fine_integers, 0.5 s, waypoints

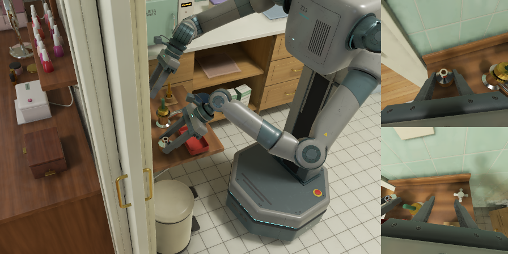R 669 -266 950, 61 4 -79, -26 -93 -25, 62. L 740 -30 903, 69 -24 -68, -33 -94 0, 52. Camera 1185 729 1858, -42 -58 -70, -83 55 5
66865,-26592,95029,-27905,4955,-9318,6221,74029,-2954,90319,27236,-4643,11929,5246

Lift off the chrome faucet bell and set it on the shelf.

66972,-19891,98633,-27932,12641,-3453,6221,74162,-2527,89747,27296,-4525,11941,4260
